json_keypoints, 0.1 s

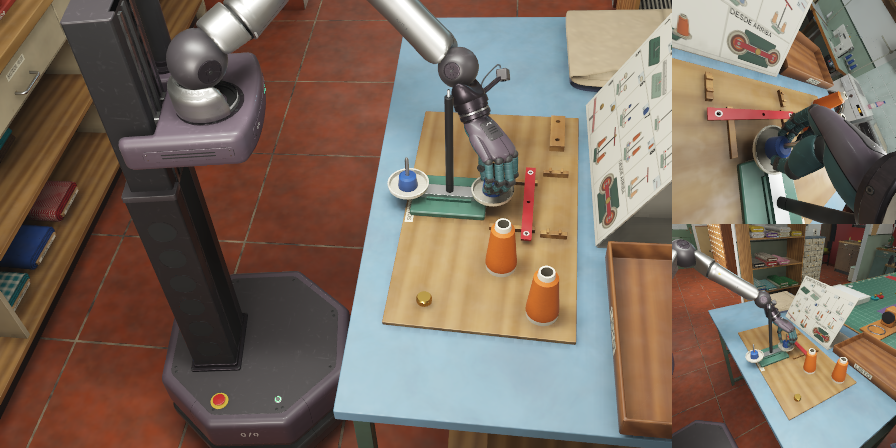R 616 -110 69, -11 -11 -99, 64 -76 2, 30, tips 15 23 124, 21 69 125, 4 68 125, -13 63 122, -28 65 109. Base. Camera 465 -1248 1186, -10 68 -73, 99 3 -11
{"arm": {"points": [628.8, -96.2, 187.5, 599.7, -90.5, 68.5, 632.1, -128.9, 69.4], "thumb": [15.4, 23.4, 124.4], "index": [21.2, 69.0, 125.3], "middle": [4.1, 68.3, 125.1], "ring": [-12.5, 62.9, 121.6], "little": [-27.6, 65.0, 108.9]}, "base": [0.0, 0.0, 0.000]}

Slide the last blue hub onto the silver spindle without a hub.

{"arm": {"points": [629.1, -96.1, 184.1, 604.4, -95.9, 65.4, 627.0, -122.7, 65.8], "thumb": [16.6, 35.5, 122.0], "index": [20.3, 61.2, 123.4], "middle": [4.6, 64.4, 123.5], "ring": [-12.6, 63.6, 121.6], "little": [-27.5, 65.8, 108.9]}}
